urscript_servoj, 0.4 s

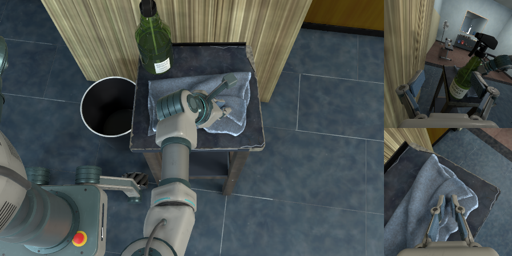R joints 103 -7 -106 83 -118 56 67, 538 215 791, 46 33 -82, 58 -82 0, 13. L joints -36 21 76 136 -66 50 -27, 292 486 958, 98 -21 -7, -18 -95 27, 96. Torso joints 221. Camera 464 -155 1717, 0 33 -95, 100 -3 -1
servoj([1.7992, -0.1142, -1.8546, 1.4424, -2.0537, 0.9731, 1.1732]) # right
rq_move(222) # right
servoj([-0.6294, 0.3672, 1.3314, 2.3745, -1.1436, 0.8781, -0.4754]) # left
rq_move(0) # left
set_torso([0.221])

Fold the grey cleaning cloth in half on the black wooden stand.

servoj([1.8017, -0.1120, -1.8528, 1.4466, -2.0510, 0.9760, 1.1727]) # right
rq_move(237) # right
